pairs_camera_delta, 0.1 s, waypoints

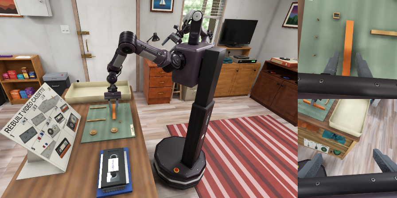R 150 -430 1259, -72 67 19, -49 -68 55, 110. L -243 71 1049, 5 100 8, -98 6 -19, 35. Base. Camera 642, 4 -86 -50

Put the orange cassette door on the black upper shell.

R: position x=+0 y=+3 z=+1 rotation rx=-0.2 ry=-0.4 rz=+0.0 | L: position x=-1 y=+7 z=+2 | base forward=+0 left=-1 turn_left=+0.0
